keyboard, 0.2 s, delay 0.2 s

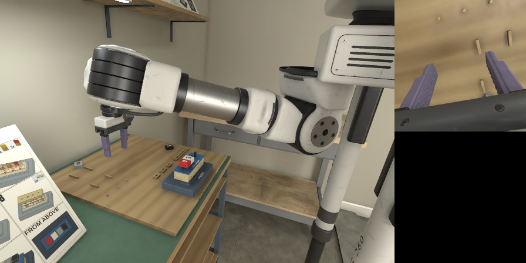R -258 340 694, 1 100 -1, -43 0 -90, 66. Base. Camera 450, 2 36 93, 100 -5 0

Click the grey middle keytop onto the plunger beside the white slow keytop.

> a47 f6 w6 q18
